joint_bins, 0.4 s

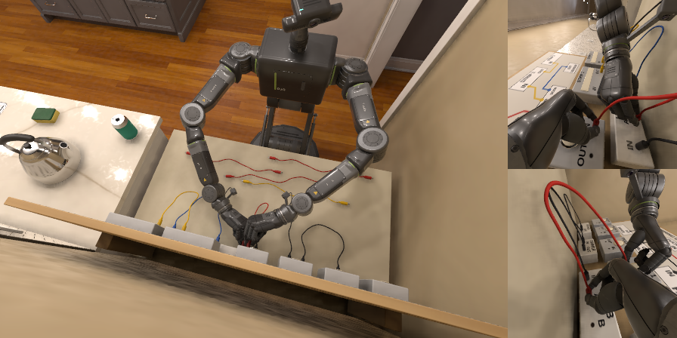R joints 90 25 -109 59 33 17 15, 736 -51 46, 76 25 -59, 3 90 42, 1, tips 13 36 124, 16 58 127, 7 44 66, -10 42 59, -22 41 53. L joints 100 19 -107 63 9 7 47, 736 -20 140, 76 -25 -60, -4 90 -43, 1, tips 12 -34 125, 16 -57 126, 7 -45 66, -10 -41 59, -22 -41 53. Torso joints 219. Base. Camera 840 58 1013, -39 -14 -91, -24 97 -4

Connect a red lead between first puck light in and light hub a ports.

128 128 128 127 128 129 129 0 127 132 127 128 124 126 128 129 126 128 129 127 128 129 126 128 127 128 126 128 129 129 0 129 123 126 129 133 126 128 128 126 128 127 127 128 127 126 128 128 128 128
